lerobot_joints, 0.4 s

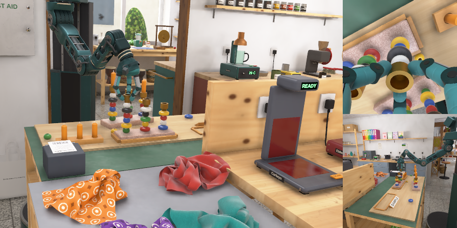R joints -44 51 79 12 -91 165, 478 420 193, 0 0 -100, -45 -89 0, 26, tips 0 -21 152, 18 10 152, -19 11 152. Torso joints 695. Base. Camera 1950 678 525, -97 -5 -26, -7 100 6
{"j1.pos": -44.2, "j2.pos": 51.3, "j3.pos": 78.6, "j4.pos": 12.4, "j5.pos": -91.4, "j6.pos": 165.4, "grip.pos": 18, "thumb_x.pos": 0.0, "thumb_y.pos": -21.3, "thumb_z.pos": 152.0, "index_x.pos": 18.2, "index_y.pos": 10.5, "index_z.pos": 151.8, "middle_x.pos": -19.2, "middle_y.pos": 11.1, "middle_z.pos": 152.1, "t1.pos": 695.1, "forward.pos": 0.0, "left.pos": 0.0, "turn_left.pos": 0.0}

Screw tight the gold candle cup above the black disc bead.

{"j1.pos": -44.3, "j2.pos": 51.4, "j3.pos": 78.6, "j4.pos": 11.7, "j5.pos": -91.3, "j6.pos": 166.2, "grip.pos": 17, "thumb_x.pos": 0.0, "thumb_y.pos": -22.3, "thumb_z.pos": 152.0, "index_x.pos": 18.7, "index_y.pos": 10.5, "index_z.pos": 152.4, "middle_x.pos": -19.8, "middle_y.pos": 11.2, "middle_z.pos": 152.6, "t1.pos": 695.2, "forward.pos": 0.0, "left.pos": 0.0, "turn_left.pos": 0.0}
